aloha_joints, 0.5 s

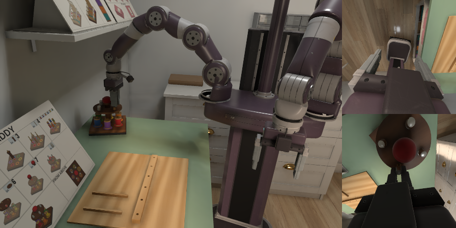R joints 87 37 20 78 0 45 -5, 84 -653 930, 0 0 -100, -99 -14 0, 16. L joints -21 14 27 98 0 41 21, 410 55 983, 0 0 -100, 0 -100 0, 94. Torso joints 713. Base. Camera 1037 -24 1377, -86 -31 -41, -36 93 4
[-0.362, 0.251, 0.464, 1.709, 0.001, 0.718, 0.361, 1.00, 1.519, 0.645, 0.342, 1.370, -0.002, 0.782, -0.083, 0.17, 0.713, 0.000, 0.000, 0.000]

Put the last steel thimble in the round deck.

[-0.362, 0.251, 0.464, 1.709, 0.001, 0.718, 0.361, 1.00, 1.522, 0.684, 0.357, 1.355, -0.002, 0.746, -0.086, 0.00, 0.713, 0.000, 0.000, 0.000]
